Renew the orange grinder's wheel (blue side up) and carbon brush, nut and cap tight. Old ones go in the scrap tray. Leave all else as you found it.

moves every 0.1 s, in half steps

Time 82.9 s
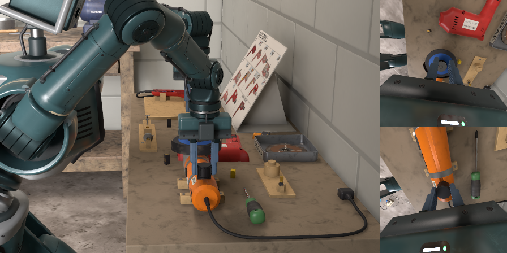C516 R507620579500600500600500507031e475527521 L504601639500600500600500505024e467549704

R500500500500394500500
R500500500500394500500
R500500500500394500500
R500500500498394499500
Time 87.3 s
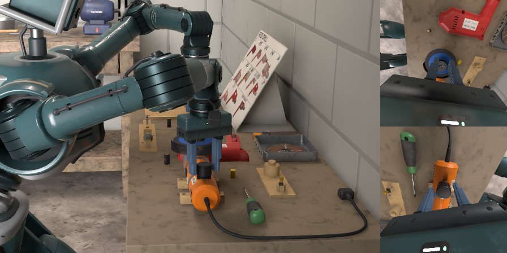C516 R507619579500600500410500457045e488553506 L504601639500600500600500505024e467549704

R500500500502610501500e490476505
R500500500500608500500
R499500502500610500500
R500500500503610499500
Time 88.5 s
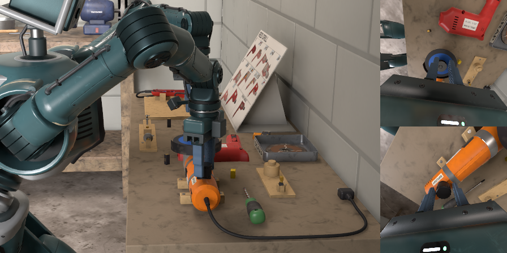C516 R507619579500600500550500586038e481536513 L504601639500600500600500505024e467549704

R500500500500516500460
R500500500500460500467
R500500500500414500500
R500500500500394500500
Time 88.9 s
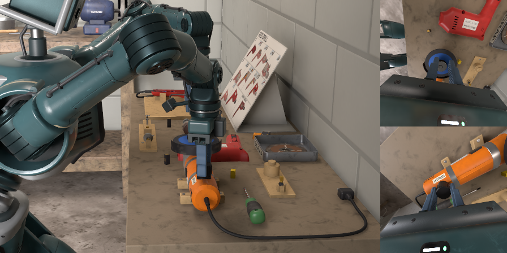C516 R507619579500600500513500599031e482538512 L504601639500600500600500505024e467549704

R500500500500388500500e514528485
R500500500498390499500
R500500500498390499500
R500500500498392499500
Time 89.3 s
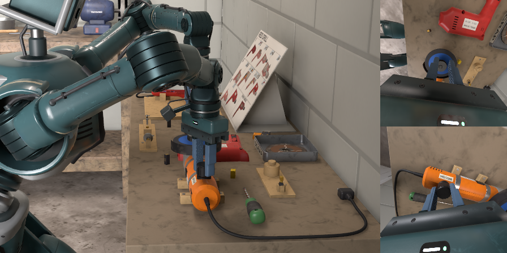C516 R507619579500600501443499582031e485545509 L504601639500600500600500505024e467549704

R500500500498392499500e510522495
R500500500498390499500
R500500500498390499500
R500500500498390499500
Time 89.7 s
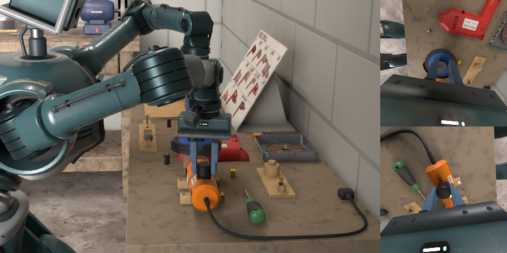C516 R507619579499600501400499503031e487551507 L504601639500600500600500505024e467549704

R500500500499390497500e507518497
R500500500499390497500
R500500500499390497500
R500500500499390497500
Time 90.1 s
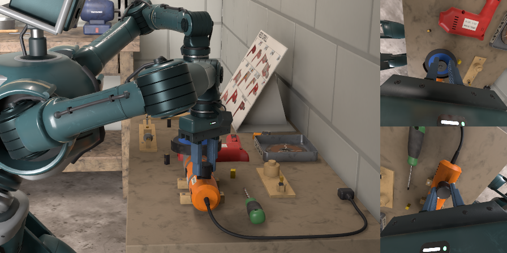C516 R507619579499600500431499428031e489556506 L504601639500600500600500505024e467549704

R500500500499390497500e504514498
R500500500499390497500
R500498500499390497500
R500496500498390499500
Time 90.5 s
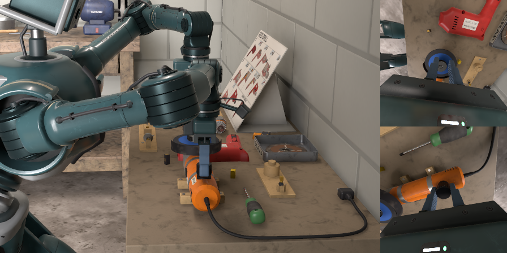C516 R507619579500600500508500400031e490560505 L504601639500600500600500505024e467549704

R500496500498390499500e504512500
R500494500498392499500
R500494500498398499500
R500494500498436499500
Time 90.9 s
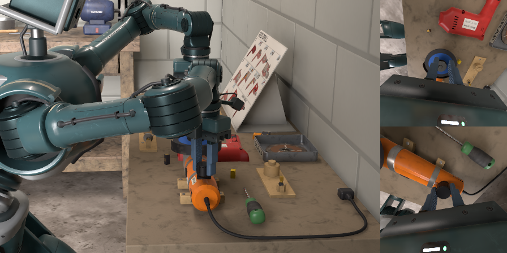C516 R507619579499600500575501433031e491564505 L504601639500600500600500505024e467549704

R500494500498478499500
hold
hold
R500494500498502499515
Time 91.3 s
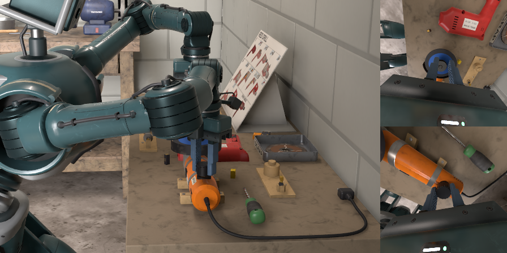C516 R507619579499600500577501437031e491564505 L504601639500600500600500505024e467549704

R500494500498512499500
R500494500500550500500e495480501
R498500499500588500500
R498502499500606500500
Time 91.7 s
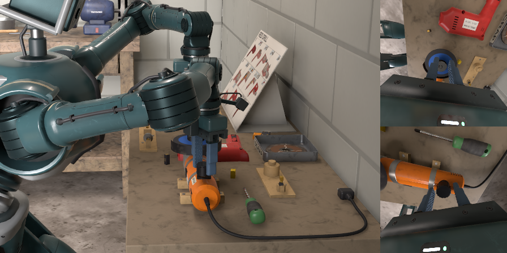C516 R507618579500600500541500409046e491561505 L504601639500600500600500505024e467549704

R500502500502608501500
R500502500502608501500
R500502500500610500500e493478503
R500502500500610500500
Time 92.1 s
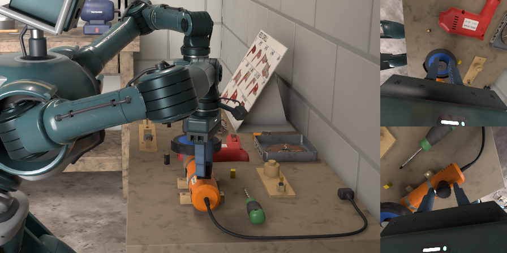C516 R507619579500600500460500408046e490558505 L504601639500600500600500505024e467549704

R500500500502608501500
R500500500502608501500e493478503
R500500500501608498500
R500500500501608498500
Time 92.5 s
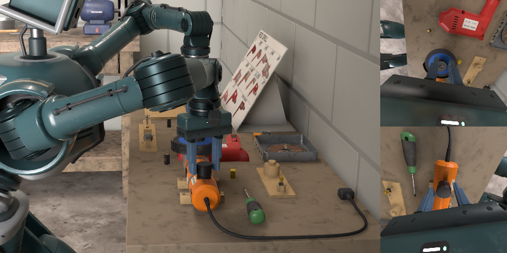C516 R507619579500600500406500467046e488553506 L504601639500600500600500505024e467549704

R500502500502610501500e491478506
R500502500502610501500
R500500500502608501500
R500500500502608501500e490474508
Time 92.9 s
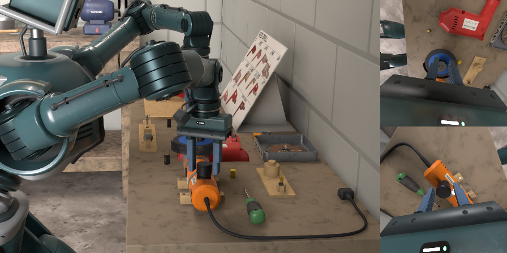C516 R507619579500600500412499548046e486549507 L504601639500600500600500505024e467549704

R500500500500608500500
R500500500500608500500
R500500500500608500500
R500500500500610500500e485470514
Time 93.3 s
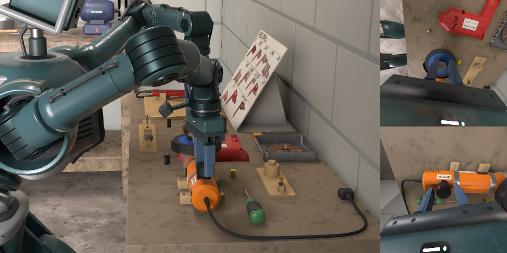C516 R507619579500600500476500597046e484543510 L504601639500600500600500505024e467549704

R500500500503608499500
R500500500503610499500
R500500500500602500460e484468518
R500500500500564500460
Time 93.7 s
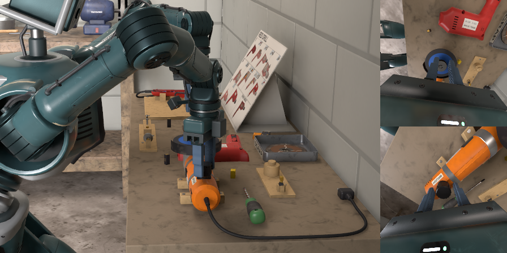C516 R507619579500600500551500586041e481536513 L504601639500600500600500505024e467549704

R500500500500516500460
R498502499499458502464
R500500500499412502500
R500500500500392500500
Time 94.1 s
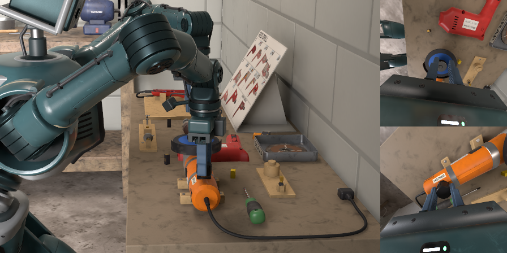C516 R507619579500600500513500599031e482538512 L504601639500600500600500505024e467549704

R500502500498388499500e514528485
R500502500498390499500
R500502500498392499500
R500502500498392499500
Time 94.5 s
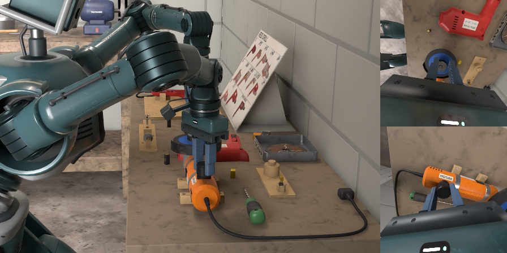C516 R507619579500600501435499576031e485545508 L504601639500600500600500505024e467549704

R500502500498390499500e510522495
R500502500498390499500
R500502500498390499500
R500502500497392498500
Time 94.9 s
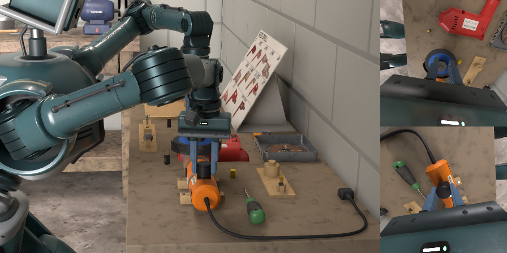C516 R507619579499600501401499513031e487551506 L504601639500600500600500505024e467549704

R500502500497392498500e508518498
R500502500498388499500
R500502500499390497500
R500502500499390497500
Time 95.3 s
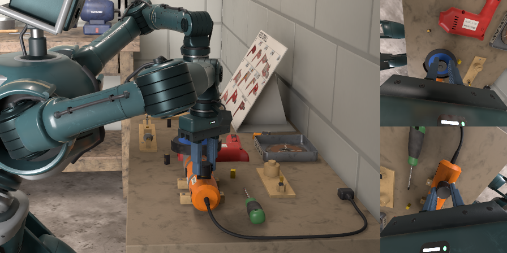C516 R507619579499600500431500428031e489556506 L504601639500600500600500505024e467549704

R500502500498390499500e505516496
R500500500498392499500
R500500500498390499500
R500498500498388499500e504514498
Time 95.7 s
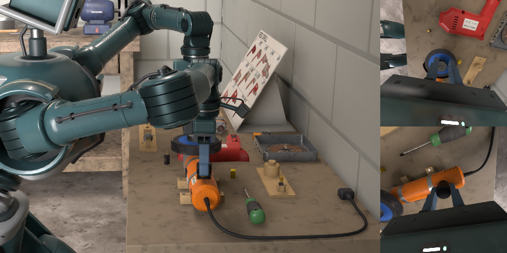C516 R507619579500600500508500400031e490560505 L504601639500600500600500505024e467549704

R500496500498388499500
R500496500498390499500
R500494500498398499500
R500494500498438499500
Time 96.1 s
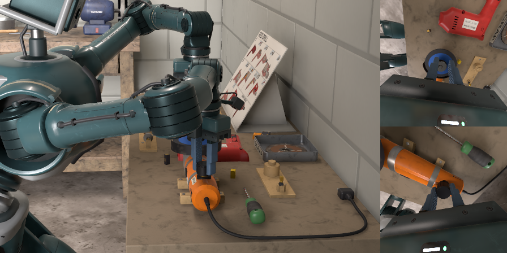C516 R507619579499600500574501433030e491564504 L504601639500600500600500505024e467549704

hold
R500494500498496499500
hold
hold
R500494500498502499515
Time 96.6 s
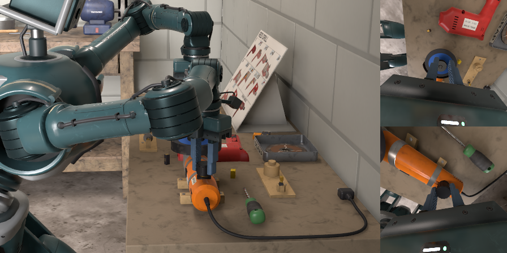C516 R507619579499600500577501437030e491564504 L504601639500600500600500505024e467549704

R500494500498512499500e497488501
R500496500500548500500
R500502500500588500500
R500504500500606500500e496484500
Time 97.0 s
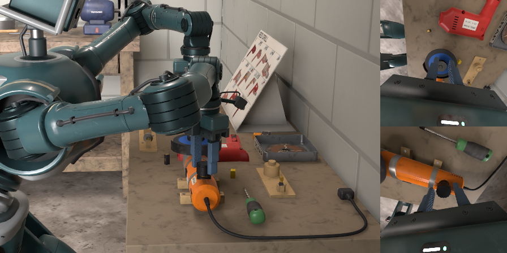C516 R507618579500600500550500413045e491562505 L504601639500600500600500505024e467549704

R498502499502608501500
R498500499502610501500e495482501
R500502500500608500500
R500502500500608500500e494478506 L500500500
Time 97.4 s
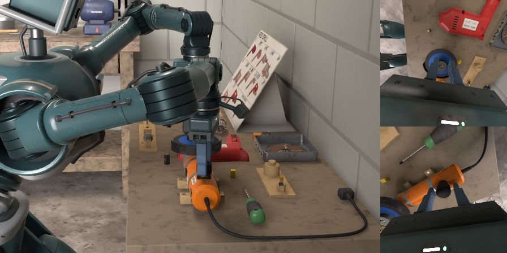C516 R507618579500600500470500405045e490558505 L504601639500600500600500505024e467549704

R500500500503610499500
R500500500503610499500
R500500500502608501500e492478505
R500502500500610500500
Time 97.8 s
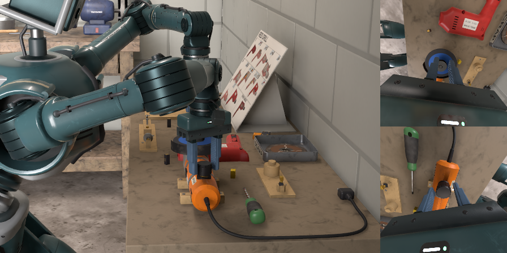C516 R507618579500600500409500458045e488553506 L504601639500600500600500505024e467549704

R500500500500610500500
R500500500502610501500e491476506
R500500500502610501500
R500500500500608500500
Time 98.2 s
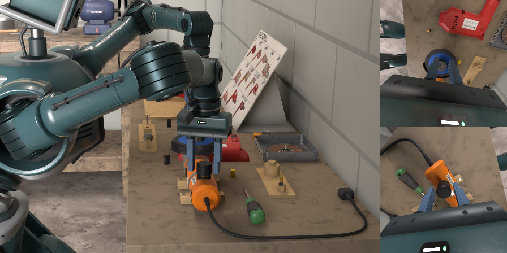C516 R507618579500600500408500539045e486548507 L504601639500600500600500505024e467549704

R500502500500608500500e489474510
R502500501501608498500
R500500500503610499500
R498500499502608501500e486470512
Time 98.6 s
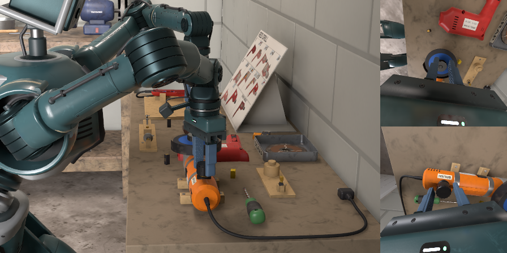C516 R507619579500600500467500594045e484543509 L504601639500600500600500505024e467549704

R500500500502608501500
R502500501500610500500
R500502500500602500460
R500500500500564500460
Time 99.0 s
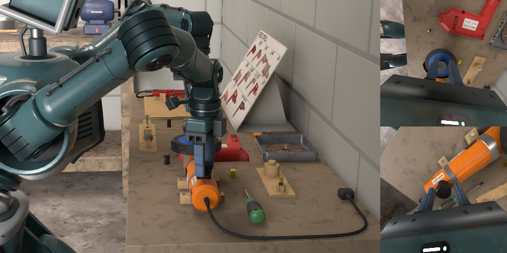C516 R507619579500600500546500589045e481536513 L504601639500600500600500505024e467549704

R498500499500516500460
R500500500500460500463
R500500500500414500500e510522487
R500500500500394500500
